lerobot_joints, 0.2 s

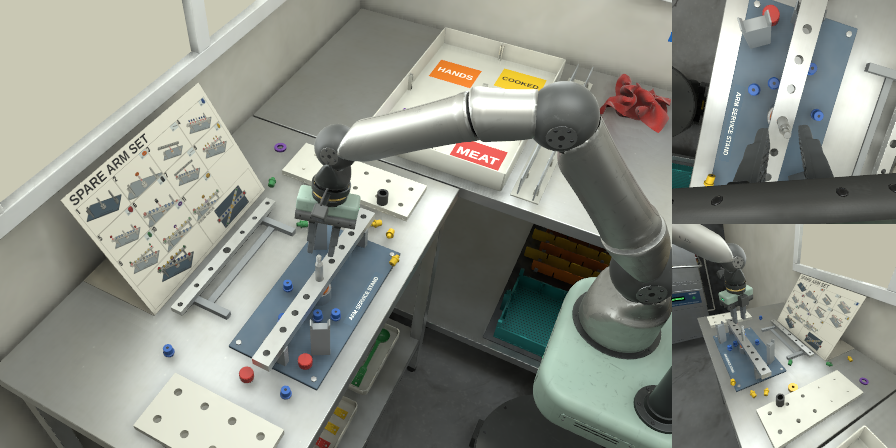R joints -21 30 -8 88 17 58 -104, 585 195 164, 4 20 -98, 93 34 11, 28. Torso joints 483. Camera 180 891 1089, 32 -60 -73, -88 -48 0
{"j1.pos": -21.4, "j2.pos": 29.9, "j3.pos": -7.9, "j4.pos": 88.1, "j5.pos": 16.9, "j6.pos": 58.2, "j7.pos": -104.3, "grip.pos": 26, "t1.pos": 483.1}

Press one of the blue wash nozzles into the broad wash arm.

{"j1.pos": -22.7, "j2.pos": 29.1, "j3.pos": -5.4, "j4.pos": 91.4, "j5.pos": 12.3, "j6.pos": 56.0, "j7.pos": -112.8, "grip.pos": 26, "t1.pos": 483.1}
